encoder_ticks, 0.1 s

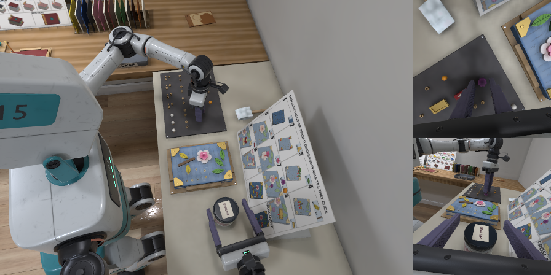R joints 81 76 -88 101 -20 60 -87, 438 -186 96, 7 95 -31, 100 -7 0, 105. L joints 103 42 -94 93 -80 94 18, 492 211 43, 0 -1 -100, -55 -83 1, 33. Torso joints 207. Base. Camera 284 -343 898, 20 45 -87, 94 -35 3
2965,2918,1049,3198,1816,2736,1055,105,3217,2524,980,3105,1139,3114,2247,33,207,0,0,2048

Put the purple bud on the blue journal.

2965,2918,1049,3198,1816,2736,1055,105,3210,2522,975,3108,1130,3109,2251,33,207,0,0,2048
